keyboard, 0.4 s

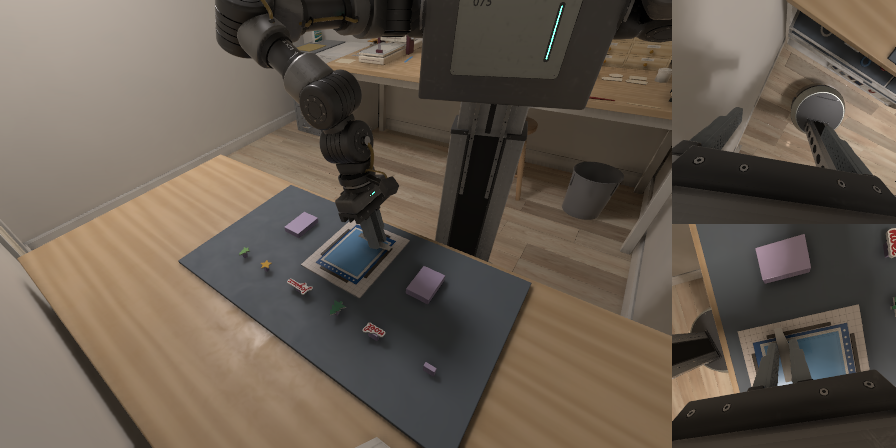R 49 467 510, 24 95 -20, -62 -1 -78, 16. L 666 240 440, 0 100 0, -92 0 40, 110. Camera 516, -5 64 77, 100 8 0

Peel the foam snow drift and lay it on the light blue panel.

R> a7 f9 w28 x3
